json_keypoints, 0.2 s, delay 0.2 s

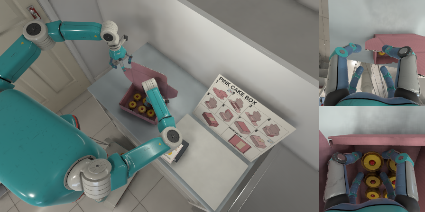R 505 -197 891, 8 -7 -99, -76 64 -11, 59, tips 0 -36 123, 36 0 123, 0 36 123, -36 0 123. L 532 24 1090, 0 -11 -99, 77 -63 7, 61, tips 0 37 123, 37 0 123, 0 -37 123, -37 0 123. Base. Camera 115 -464 1886, 36 22 -91, 53 -85 0
{"right": {"points": [495.7, -188.2, 1010.3, 535.5, -222.0, 895.3, 475.4, -171.3, 886.8], "thumb": [0.0, -36.4, 123.1], "index": [36.2, 0.0, 123.3], "middle": [0.0, 36.1, 122.7], "ring": [-36.4, 0.0, 123.1]}, "left": {"points": [531.2, 37.5, 1209.3, 563.0, -1.3, 1092.9, 500.5, 50.1, 1087.0], "thumb": [0.0, 37.1, 122.7], "index": [37.4, 0.0, 123.3], "middle": [0.0, -37.4, 123.0], "ring": [-37.1, 0.0, 123.3]}, "base": [0.0, 0.0, 0.000]}

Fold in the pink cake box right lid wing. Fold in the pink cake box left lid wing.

{"right": {"points": [496.6, -187.7, 1032.7, 536.4, -221.4, 917.6, 476.4, -170.7, 909.2], "thumb": [0.0, -36.1, 123.1], "index": [35.6, 0.0, 123.3], "middle": [0.0, 36.2, 122.7], "ring": [-36.3, 0.0, 123.1]}, "left": {"points": [531.1, 37.4, 1209.4, 562.9, -1.3, 1093.1, 500.3, 50.1, 1087.2], "thumb": [0.0, 36.9, 122.7], "index": [37.5, 0.0, 123.3], "middle": [0.0, -36.6, 123.3], "ring": [-36.7, 0.0, 123.3]}, "base": [-0.1, -0.1, 0.000]}
